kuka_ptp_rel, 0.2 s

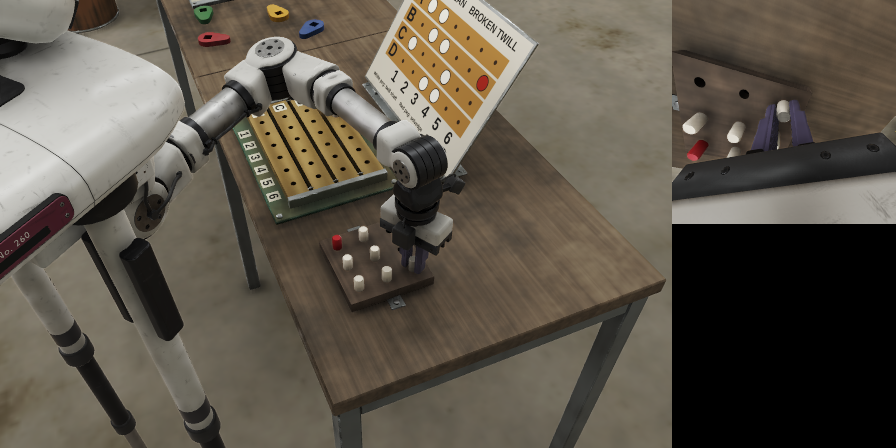R joints 2 98 87 113 82 89 73, 474 -388 902, 0 0 -100, -15 -99 0, 16. Torso joints 593. Base. Camera -183 -671 1722, 58 39 -71, 51 -86 -5

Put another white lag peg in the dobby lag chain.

PTP_REL {A1 -0.09, A2 1.20, A3 -1.73, A4 -0.56, A5 -1.77, A6 1.20, A7 0.38}
GRIP(0.0)
